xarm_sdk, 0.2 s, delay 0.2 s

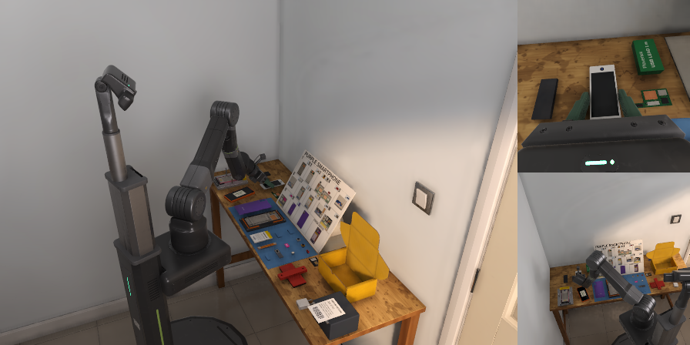R 688 228 22, 66 -20 -72, -29 -96 0, 54. Base. Camera -641 -1240 1195, 57 66 -49, 75 -66 -1
arm.set_servo_cartesian([687.9, 227.9, 22.1, 179.7, -43.7, -16.4])
arm.set_gripper_position(419)
base.move(0.0, 0.0, 0.0)

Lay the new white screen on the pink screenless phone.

arm.set_servo_cartesian([676.8, 245.9, 57.9, 179.8, -43.7, -16.6])
arm.set_gripper_position(398)
